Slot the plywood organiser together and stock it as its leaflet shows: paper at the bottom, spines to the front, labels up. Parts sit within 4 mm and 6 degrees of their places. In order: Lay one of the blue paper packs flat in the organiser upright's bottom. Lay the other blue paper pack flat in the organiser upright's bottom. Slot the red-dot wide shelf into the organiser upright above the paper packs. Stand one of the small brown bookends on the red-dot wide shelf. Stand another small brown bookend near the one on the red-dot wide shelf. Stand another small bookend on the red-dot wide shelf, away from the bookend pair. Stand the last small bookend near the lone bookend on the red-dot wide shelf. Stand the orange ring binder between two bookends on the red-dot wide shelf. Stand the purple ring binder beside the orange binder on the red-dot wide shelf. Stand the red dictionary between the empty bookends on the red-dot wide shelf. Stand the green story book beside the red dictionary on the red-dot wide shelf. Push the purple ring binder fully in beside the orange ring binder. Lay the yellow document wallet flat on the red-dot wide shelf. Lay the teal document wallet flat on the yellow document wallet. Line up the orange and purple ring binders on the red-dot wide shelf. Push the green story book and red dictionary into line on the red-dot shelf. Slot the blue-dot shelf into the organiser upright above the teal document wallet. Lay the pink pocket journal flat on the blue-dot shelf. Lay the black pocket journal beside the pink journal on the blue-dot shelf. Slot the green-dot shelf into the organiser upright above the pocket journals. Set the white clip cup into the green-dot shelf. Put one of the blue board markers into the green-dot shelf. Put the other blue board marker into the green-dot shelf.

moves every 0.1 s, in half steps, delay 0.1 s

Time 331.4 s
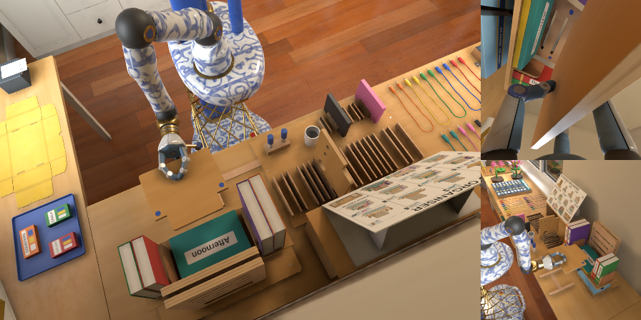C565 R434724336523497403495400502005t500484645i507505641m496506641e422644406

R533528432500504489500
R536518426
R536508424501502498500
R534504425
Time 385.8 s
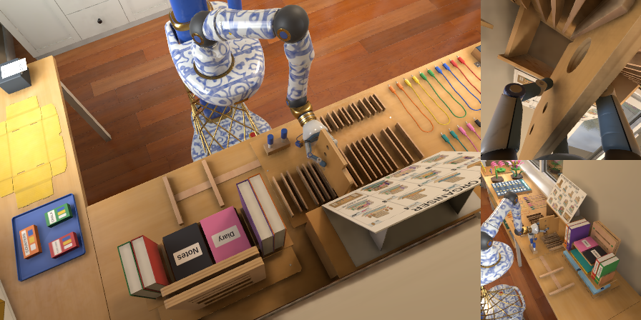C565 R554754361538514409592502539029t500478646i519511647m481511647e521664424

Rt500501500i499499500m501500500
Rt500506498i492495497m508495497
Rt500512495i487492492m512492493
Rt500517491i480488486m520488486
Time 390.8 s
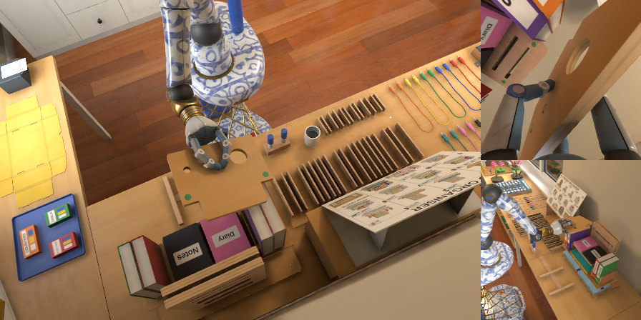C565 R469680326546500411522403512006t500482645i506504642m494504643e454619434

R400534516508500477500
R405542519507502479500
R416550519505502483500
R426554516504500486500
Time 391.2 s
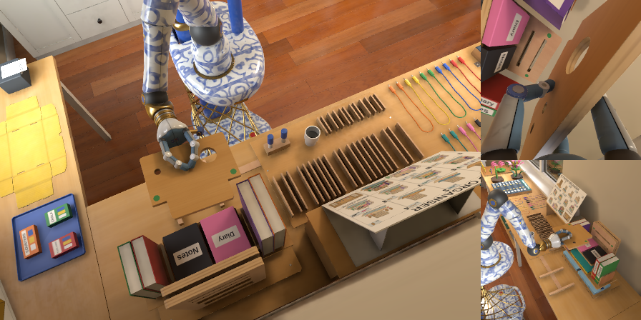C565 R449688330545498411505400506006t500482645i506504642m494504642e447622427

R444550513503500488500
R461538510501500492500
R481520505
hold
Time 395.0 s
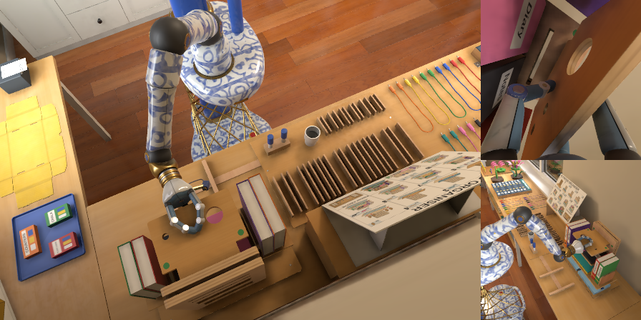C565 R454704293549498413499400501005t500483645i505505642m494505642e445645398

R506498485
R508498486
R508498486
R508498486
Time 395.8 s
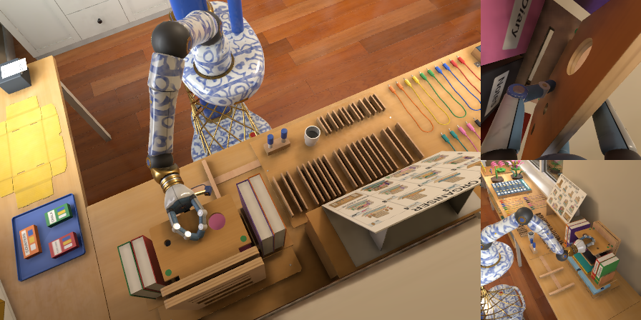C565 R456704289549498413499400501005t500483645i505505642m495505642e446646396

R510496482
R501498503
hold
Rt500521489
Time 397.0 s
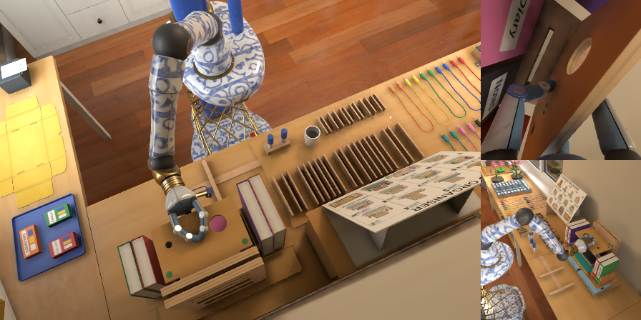C565 R457704288549497413498400502005t500483645i505505642m495505642e446647396

R505498487
R508498486
R508498486
R509498484
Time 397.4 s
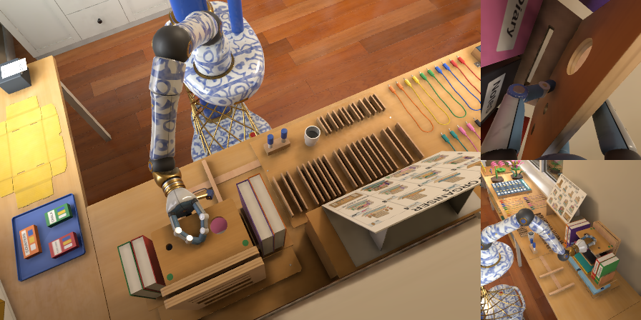C565 R457705286549497413498400503005t500483645i505505642m495505642e446648395

R509498484
R508498486
hold
R505496493
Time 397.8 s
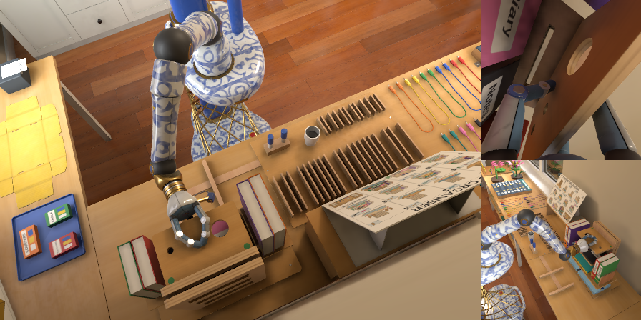C565 R458705284549497413498400503005t500483645i505505642m495505641e446649394

hold
hold
R501500498500500500500
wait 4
R500498500
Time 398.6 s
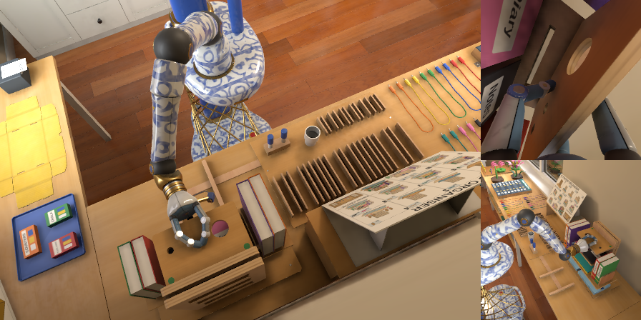C565 R458705285549497413498400502005t500483645i505505642m495505642e446649394

Ri484488486
Ri485488486m515489487
hold
R500500500500500500500t500513494i492493493m508493493
Rt500502499i500499499m499499499
Rt500499500i503500500m497500500
Rt500499500i504500500m496500500
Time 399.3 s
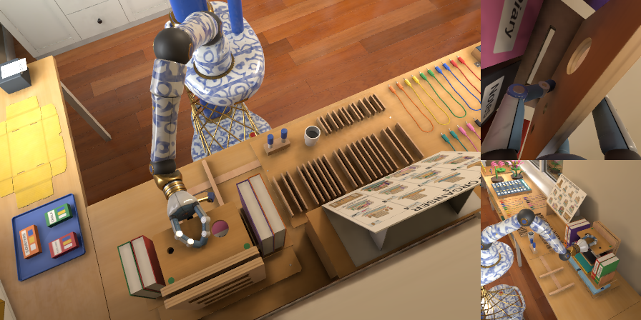C565 R458705285549497413498400502008t500482645i506506642m493506642e446649394

Rt500499499i504501500m496501500
Rt500498499
Rt500494500i509505502m491505502
Rt500492501i511505503m490505503
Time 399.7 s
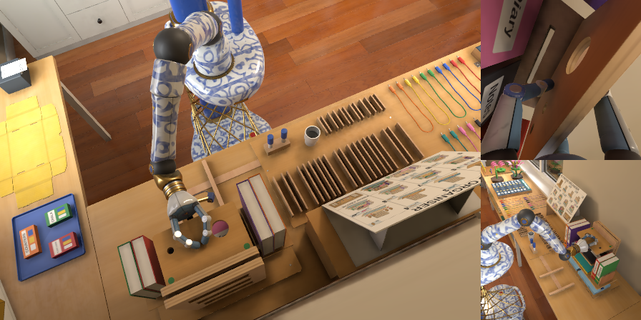C565 R458705284549497413498400502015t500479645i510507642m489507642e446649394

Rt500495502i510505504m490504504
Rt500500501i507503503m494503503
Rm496502502
hold
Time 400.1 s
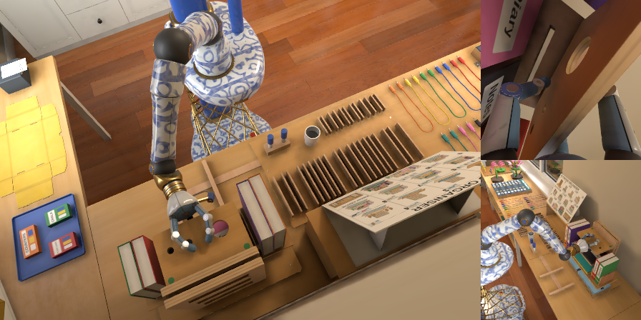C565 R458705284549497413498400502034t500473646i521512646m479512646e446649394

hold
R495498517
R486496538498500499500
R477496553
R474498563
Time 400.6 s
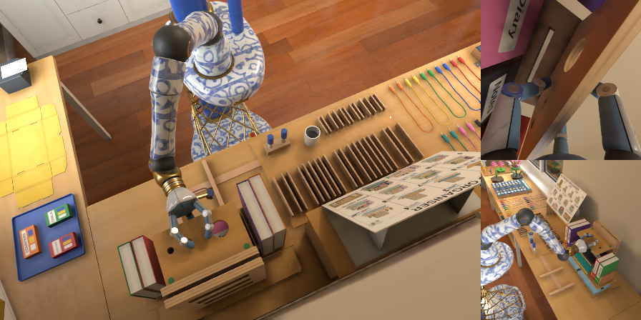C565 R457705288549497413498400503035t500474646i522513646m478513646e445647395

R472500566
R473500564
R477500553
R481500540
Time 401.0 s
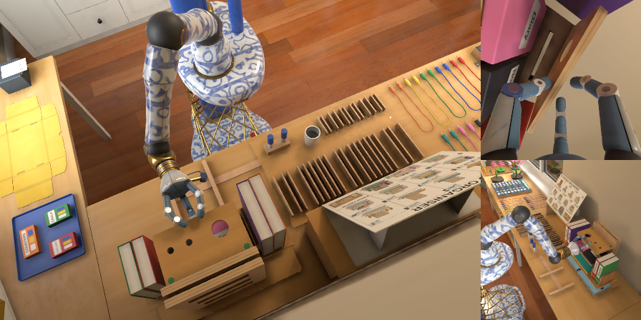C565 R451704302549496413498400503035t500474646i522513646m477513646e443642401

R491500522
hold
hold
hold
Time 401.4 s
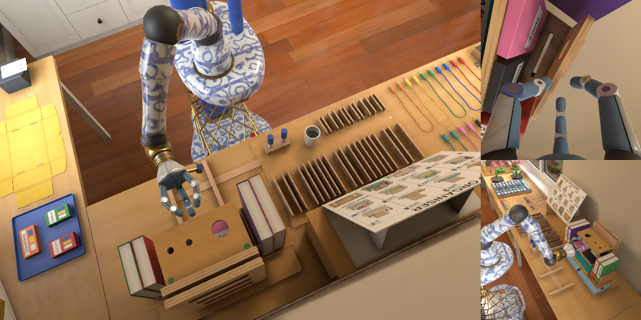C565 R449704307549496413498400503035t500474646i522513646m477513646e442640402

hold
R500496500
R500482500e502482501
R499464502e502464501
R499452502e502452501
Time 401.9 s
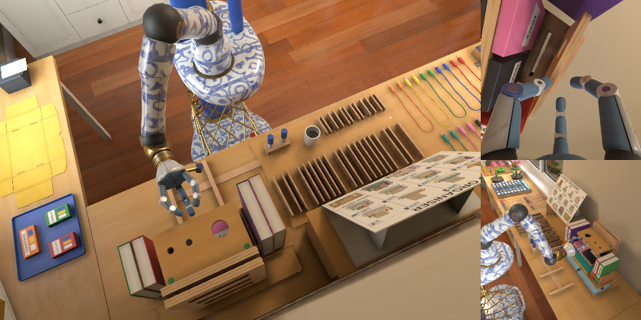C565 R448702307549496413498400503035t500474646i522513646m477513646e442639403

R500448500e503450503
R501448498e502452505
R500456500e499458502
R500472500e499466493
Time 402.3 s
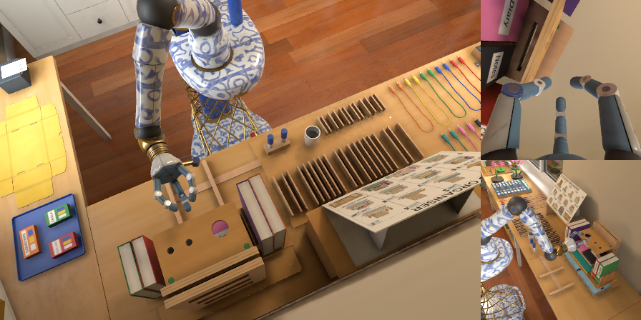C565 R448692307549496413498400503035t500474646i522513646m477513646e442629403

hold
hold
hold
hold
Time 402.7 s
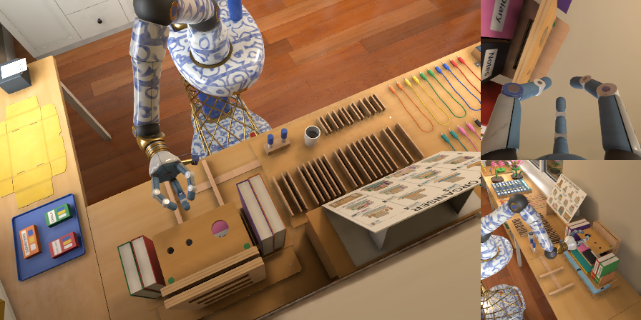C565 R448689307549496413498400503035t500474646i522513646m477513646e442625402

hold
R525490502502502496500t500495500i504503500m496503500
R555478504501506492500t500496500i503502500m497502500
R582464502503508488500t500492500i507504500m493504500
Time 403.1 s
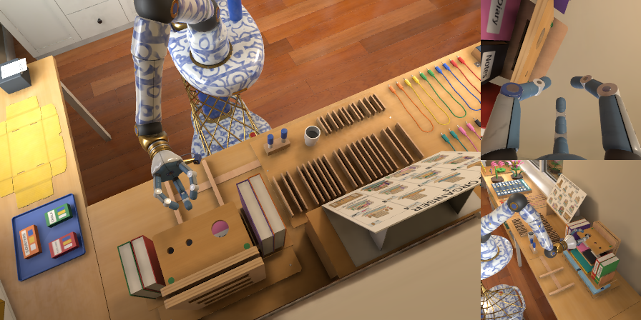C565 R452688307548496412496400503040t500472646i524514646m476514646e443624403

R593460500504510486500t500489500i510506500m490506500
R601458503506510485500t500487500i511507500m489506500
R604462505507510483500t500491500
R607470508509510484500
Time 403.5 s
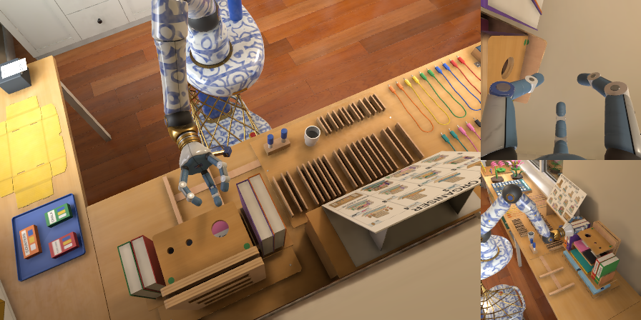C565 R471679307541494409486401500064t500459647i534520646m466520646e452617409

R607482513513510484500i502501500
R607498524515510485500
R606510532517508485500
R601522538518506488500
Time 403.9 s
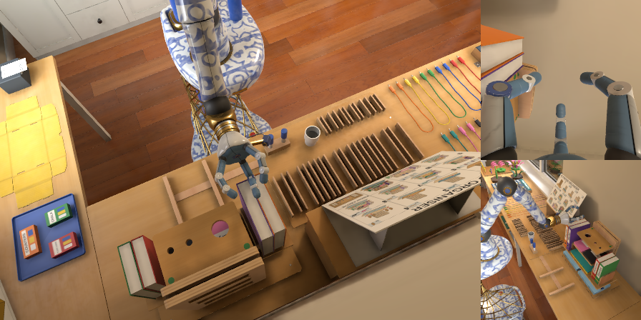C565 R493677311534498406475404493069t500457646i537522646m463521646e461612416

R597528543518506488500
R593534548520506489500
R590538549522506490500
R586540554521506491500
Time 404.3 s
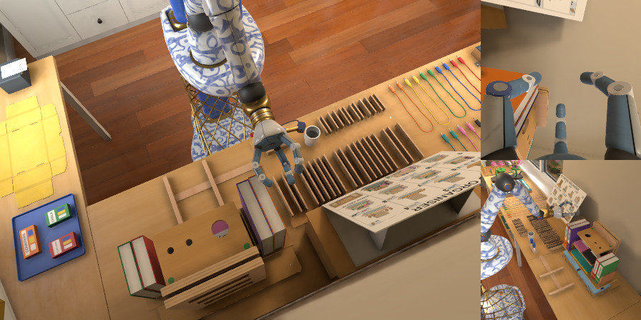C565 R511683319530507405467407483069t500457646i537522646m463521646e470611420

R582542557521506491500
R579546559523506492500
R576546561525504493500
R575546564526504494500
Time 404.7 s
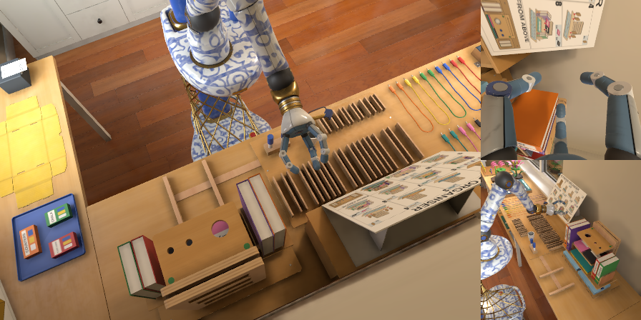C565 R529692330526520406460413471069t500457646i537522646m463521646e478612422

R572546565528506495500
R571546569528506495500
R565548571528504495500
R563548572530504495500
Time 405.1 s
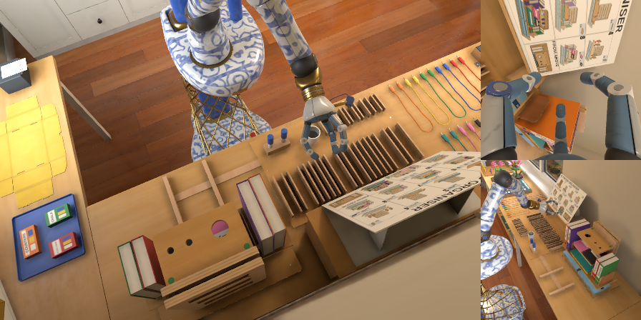C565 R546704346524538411454423455069t500457646i537522646m463521646e486614425

R560548573532506496500
R558550574532506496500
R555550575534506497500
R551548576533506499500
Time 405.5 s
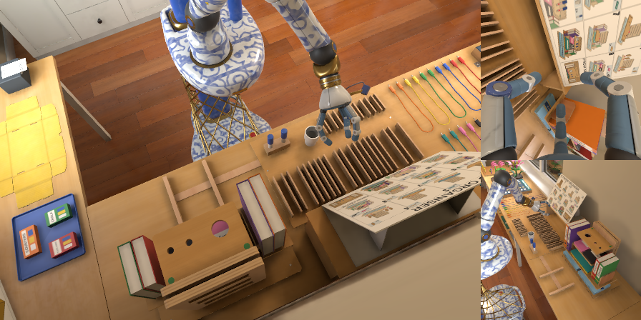C565 R557714360522554419451435443069t500457646i537522646m463521646e493617426

R546544571530506500500
R534536558524504499500
R521528542518502499500
R510514522
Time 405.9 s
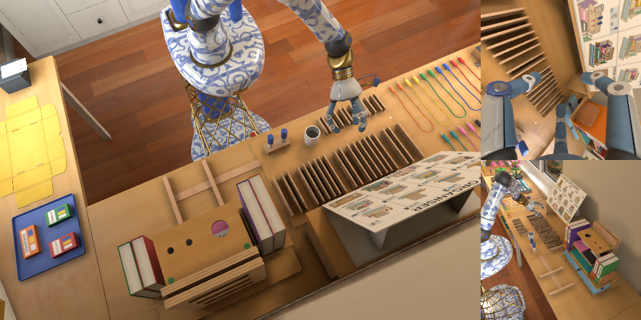C565 R567724376519571432447449432069t500457646i537522646m463521646e498620427

R504504506504500500500
hold
hold
hold
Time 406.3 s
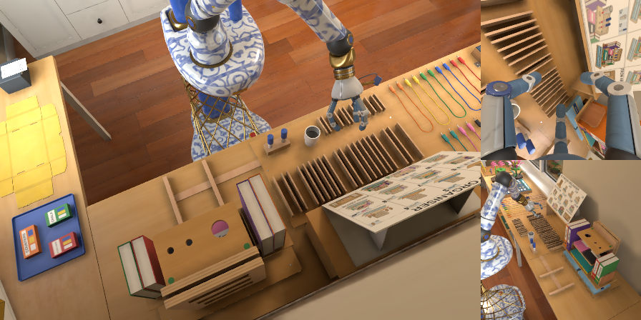C565 R568726378519573435447452430069t500457646i537522646m463521646e499621426

B500499500
B500493500
B500482500
B500468500
B500456500
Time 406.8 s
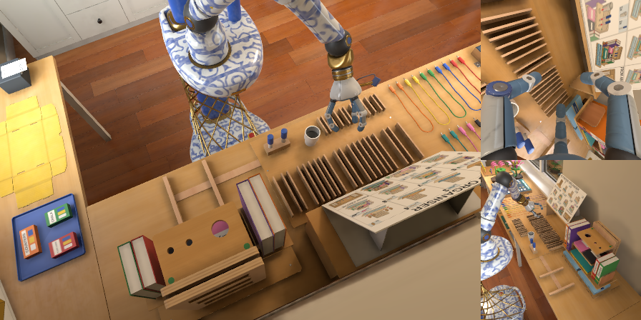C565 R565726377519573434447451430069t500457646i537522646m463521646e496621425

B500448500
B501444500
B501444500
B500447500
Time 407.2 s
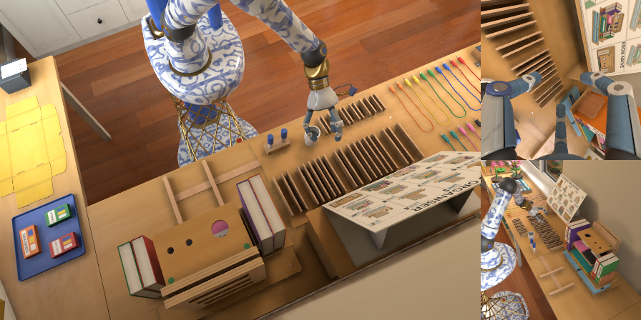C565 R546726368519573435447451430069t500457646i537522646m463521646e477621417

B500453500
B500463500
B500476500
B500489500
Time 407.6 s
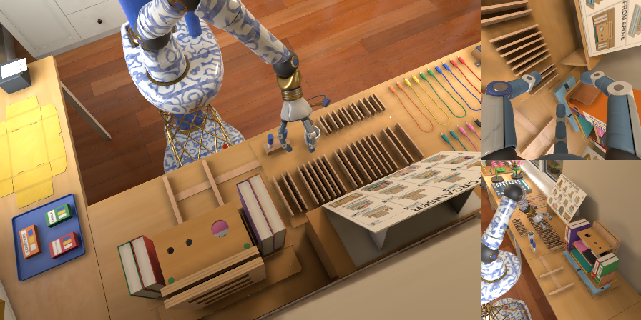C565 R527725360519573435447452430069t500457646i537522646m463521646e459621409

hold
hold
hold
hold
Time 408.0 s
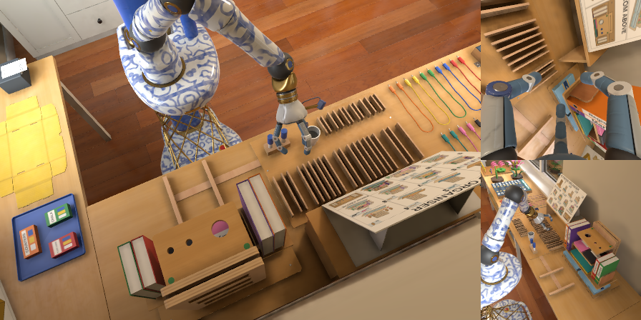C565 R525726359519573435447452430069t500457646i537522646m463521646e456621408

hold
hold
R509512519506502500500
R520524539515504500500
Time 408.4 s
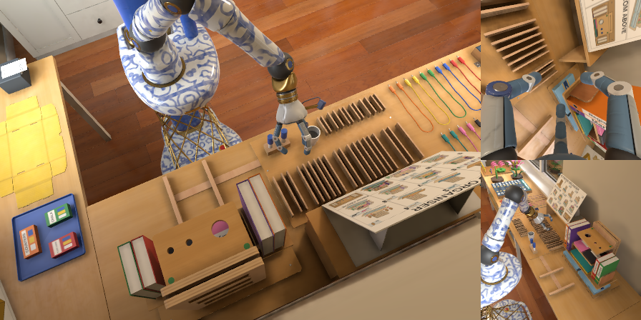C565 R525726360519573435447452430069t500457646i537522646m463521646e456621408

R529538556523506501500
R533546566528506501500
R535552571528506501500
R534554573528506501500
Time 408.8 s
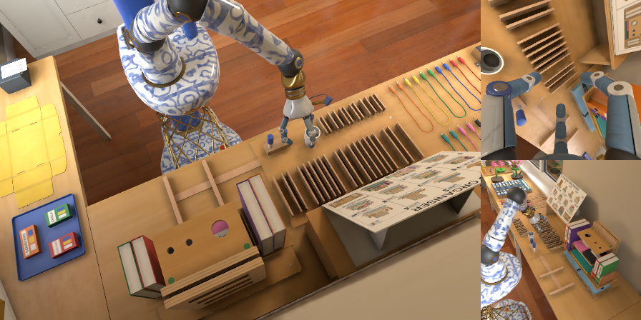C565 R531735372516583447444463426069t500457646i537522646m463521646e461625406

R533558570528506501500
R534560569526504500500
R534558562522504500500
R532554557519504501500
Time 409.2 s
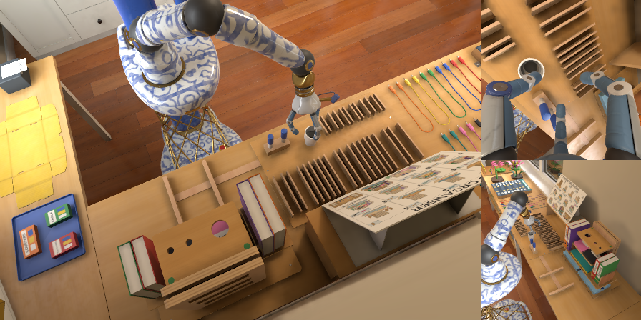C565 R538747387513592463441477422069t500457646i537522646m463521646e468634403

R525546543514504502500
R518534529511502500500
R509516515
R502504505
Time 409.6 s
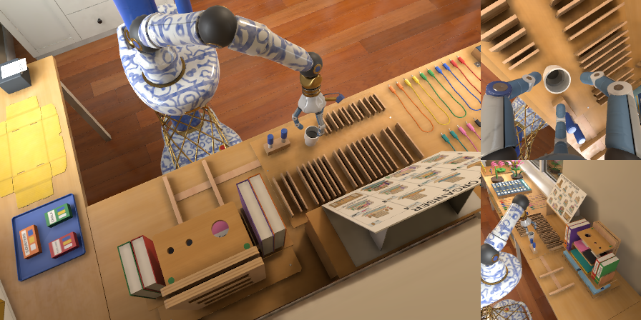C565 R543756396511595471439484422069t500457646i537522646m463521646e474644403

hold
hold
hold
R498520495
R498540490500498500500
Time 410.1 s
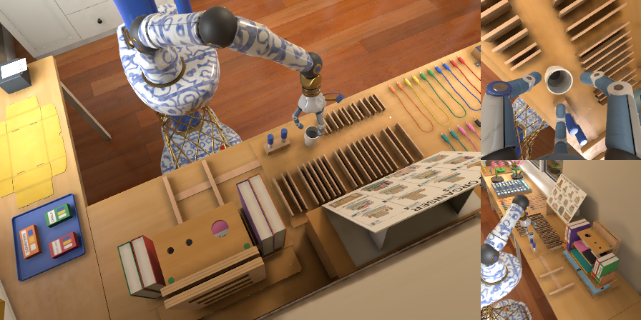C565 R543756396511595472440484422069t500457646i537522646m463521646e475644403

R499546491
R498538495
R498532499498500499500
R500528500
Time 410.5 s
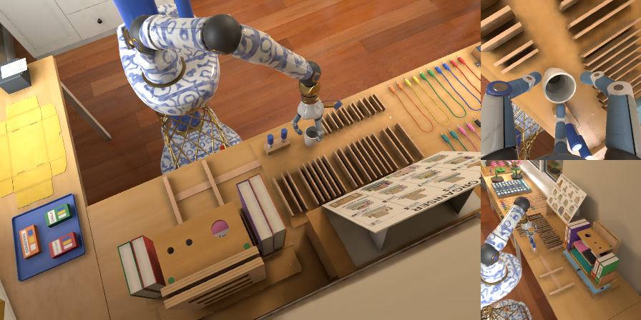C565 R543765395511595472440484422069t500457646i537522646m463521646e477649402

R500518500
hold
hold
hold
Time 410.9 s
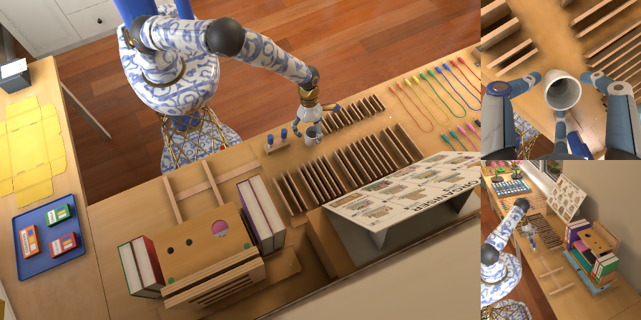C565 R543769395512595471440483422069t500457646i537522646m463521646e478652402

hold
R503498499t500505500i496497500m504498500
R503496499t500508500i494496500m507496500
Rt500508500i494496500
R500498500t500504499i495497499m505497499
Rt500501500i499499500m501500500
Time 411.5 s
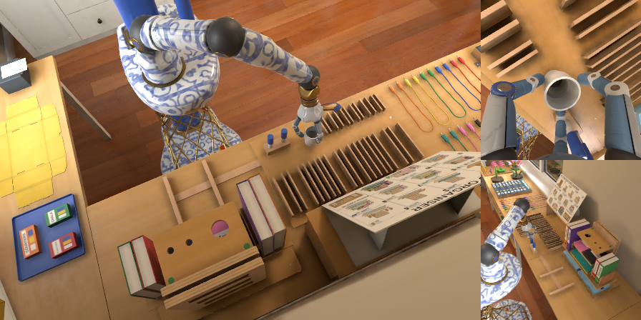C565 R543768395512595471440483422057t500464647i532519646m468518646e478652402

Rm501500500
Rt500505499i494497499m506497499
Rt500510498i488494497m512493497
Rt500512497i485492496m514492496
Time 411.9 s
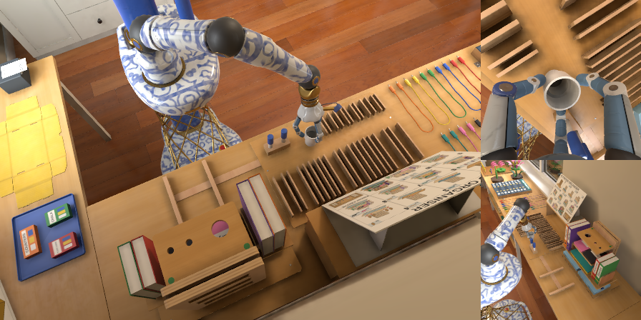C565 R543768395512595471440483422054t500465646i530517646m470518646e478652402

Ri487492496
Rt500510497
hold
hold
R500478500
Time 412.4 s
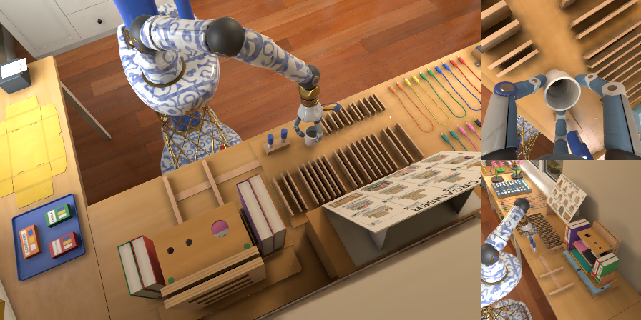C565 R543768395512595471440483422052t500466646i529517646m470517646e478652402

R500456500
R499440502
R501436503
R500442500
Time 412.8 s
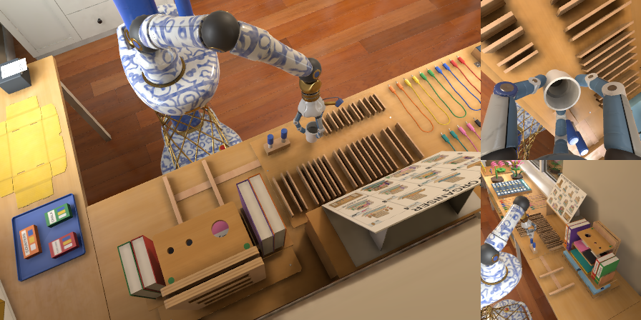C565 R543759395512595471440483422052t500466646i529517646m470517646e476647402

R500452500
R500472500
hold
R500498500
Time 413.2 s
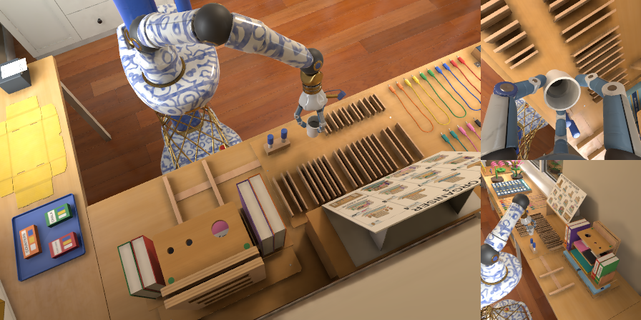C565 R543751395512595471440483422052t500466646i529517646m470517646e472641402

hold
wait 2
R485484485
R468466469499500502500
R452450454
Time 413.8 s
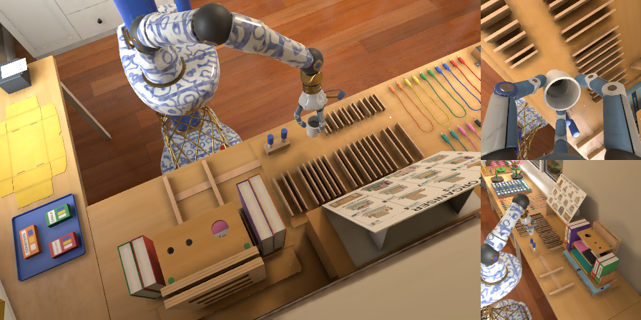C565 R543750394512595471440483422052t500466646i529517646m470517646e471640402

R446442447
R439436444
R435436442
R435436444
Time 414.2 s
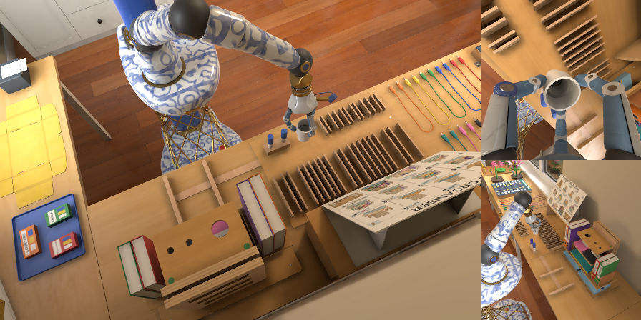C565 R532738383511595471440483422052t500466646i529517646m470517646e459630398

R434436446
R434436446
R434438446
R434438446
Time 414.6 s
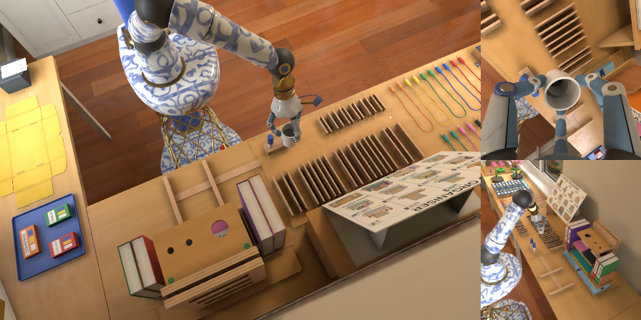C565 R518725372511595471440483422052t500466646i529517646m470517646e443620397

R431438447
R432438445
R432438445499500502500
R432440445m513492495e448476526
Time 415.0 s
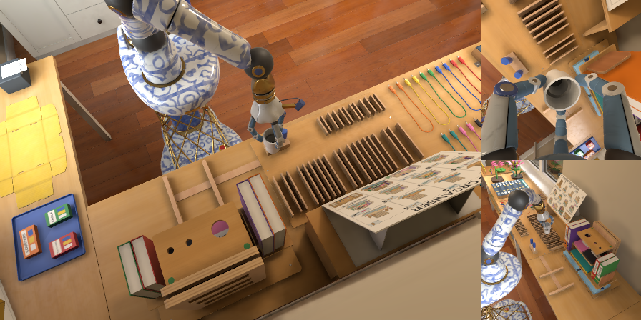C565 R503711361512595471440484422052t500466646i529517646m470517646e428612400

R433440443e454480526
R436440440
R439440435
R442444432
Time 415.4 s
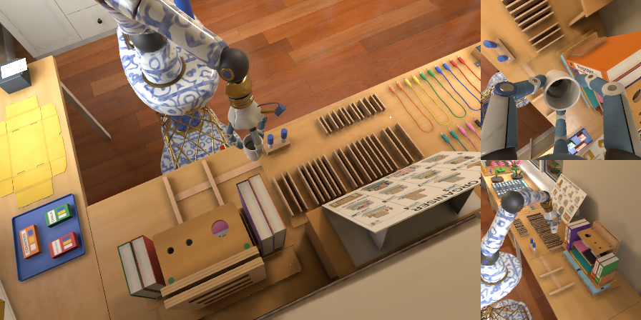C565 R489699349511595472440484421051t500466646i529517646m471517646e417608405

R443444430
R448448424
R454450420
R461458412
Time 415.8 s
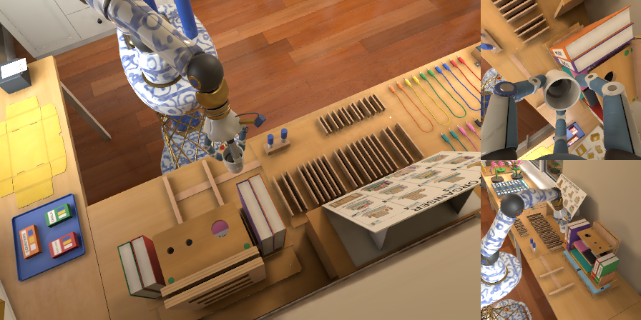C565 R478687334512595472440484421051t500466646i529517646m471517646e410609404

R466464405
R475476400499502502500
R485490398
R496508403
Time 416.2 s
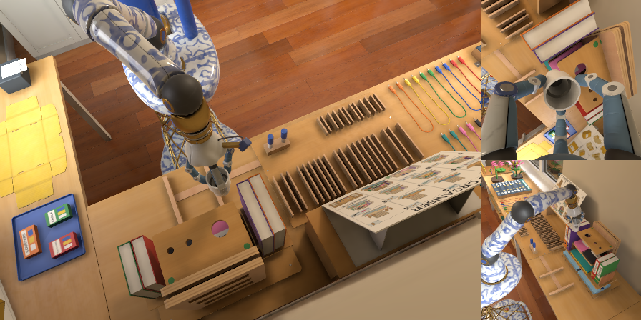C565 R470679314511596473440484421051t500466646i529517646m471517646e409616392

R499522410
R501528431
R502526453
R503514477
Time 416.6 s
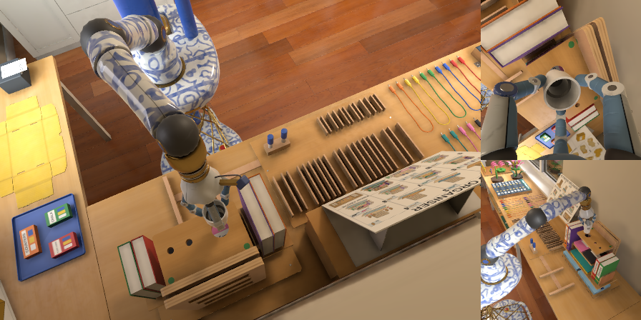C565 R469683296510596473440484421051t500466646i529517646m471517646e415629379

R501504492
hold
hold
hold
R501502503
